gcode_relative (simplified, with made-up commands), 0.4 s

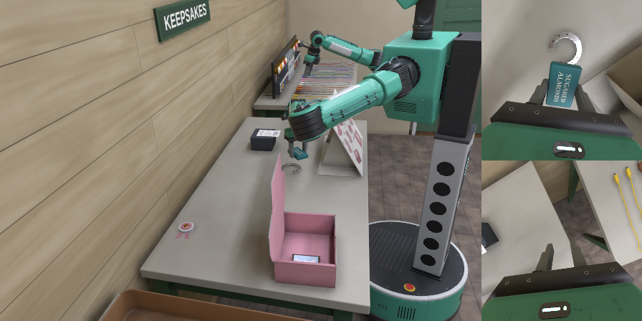R 698 -289 272, 28 2 -96, 8 -100 1, 34. L 422 317 110, 1 0 -100, -50 -87 -1, 54. Base. Camera -300 1610 861, 56 -69 -46, -80 -59 -8

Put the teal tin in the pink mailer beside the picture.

T1 G91 G1 X0.0 Y0.3 Z0.1
T2 G91 G1 X-66.2 Y85.2 Z13.2 A-0.4 B0.0 C12.7 S49.2
